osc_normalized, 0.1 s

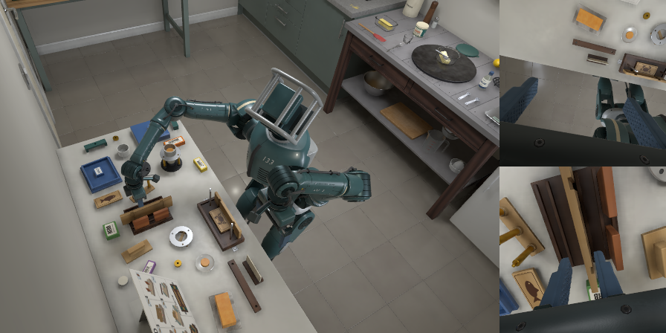R 578 -174 125, 0 -1 -100, -1 100 -1, 30. L 326 373 550, 0 0 -100, 0 -100 0, 110. Base. Camera 715 775 1449, -38 -53 -76, -86 49 9

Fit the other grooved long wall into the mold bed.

[0.007, 0.003, -0.083, 0.000, 0.000, 0.000, 0.46, 0.000, 0.000, 0.000, 0.000, 0.000, 0.000, -1.00, 0.000, 0.000, 0.000]
